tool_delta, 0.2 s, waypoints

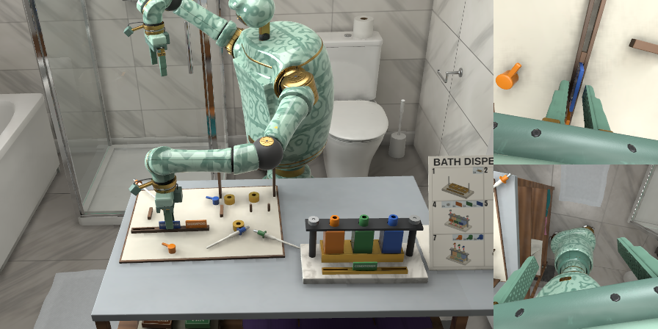R -326 709 1798, 0 100 0, -39 0 92, 110. L -258 991 1292, 1 100 0, -2 0 100, 21. Base. Camera 1032, -2 53 85, 100 3 0

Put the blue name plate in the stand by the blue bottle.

R500501500500500500500 L501500500499501499479 B499500500
